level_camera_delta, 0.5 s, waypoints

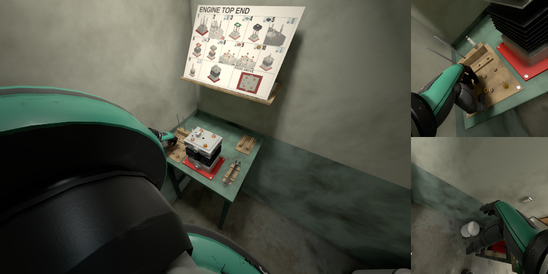R 576 147 -108, 0 100 0, 68 0 73, 96, tips 15 -12 123, 21 106 124, 4 106 125, -13 107 122, -28 104 102. L -203 609 513, -1 100 1, -56 1 -83, 18, tips 17 -22 106, 17 -67 108, 7 -44 74, -10 -40 65, -22 -39 59. Base. Head 43 45. Camera 640, 0 71 70, 100 1 0

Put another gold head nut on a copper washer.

R500500500 L499519500498497499493t501496500i500503500m500500500r500500500l500500500
